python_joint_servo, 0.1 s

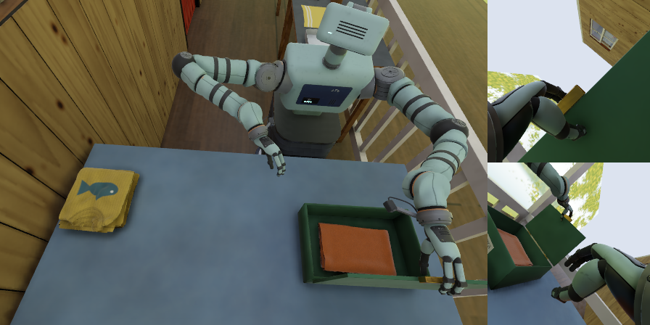R joints 49 103 -32 144 41 -35 84, 474 -195 1023, 49 29 -82, 71 41 57, 43, tips 12 11 105, 18 67 105, 3 67 105. L joints 107 44 -71 66 41 -58 86, 798 116 1147, 71 0 -71, -71 -1 -71, 45, tips 13 -11 104, 17 -68 105, 3 -69 105. Torso joints 172. Base. Camera 881 -318 1697, -53 2 -85, -5 100 5
right.servo_j([0.861, 1.790, -0.563, 2.505, 0.715, -0.612, 1.472])
right.gripper.move(0.043)
right.move_thumb(0.012, 0.011, 0.105)
right.move_index(0.018, 0.067, 0.105)
right.move_middle(0.003, 0.067, 0.105)
left.servo_j([1.859, 0.764, -1.236, 1.153, 0.722, -1.008, 1.508])
left.gripper.move(0.045)
left.move_thumb(0.013, -0.011, 0.104)
left.move_index(0.017, -0.068, 0.105)
left.move_middle(0.003, -0.069, 0.105)
torso.move(0.172)
base.move(0.000, 0.000, 0.000)

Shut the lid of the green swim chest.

right.move_index(0.018, 0.066, 0.105)
left.servo_j([1.857, 0.779, -1.229, 1.187, 0.729, -1.032, 1.519])
left.move_index(0.018, -0.069, 0.105)
left.move_middle(0.004, -0.068, 0.105)
